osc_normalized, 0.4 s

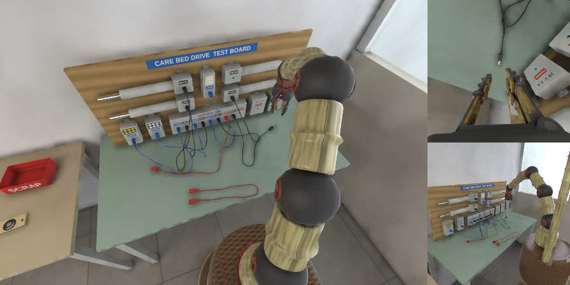R 644 -409 961, 14 -22 -97, 85 53 0, 36. Base. Head -19 52. Camera 45 164 1648, 58 -20 -79, -32 -95 0

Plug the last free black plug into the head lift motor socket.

[-0.003, 0.053, -0.111, 0.002, 0.001, -0.097, 0.45, 0.000, 0.000, 0.000, 0.000, 0.000]
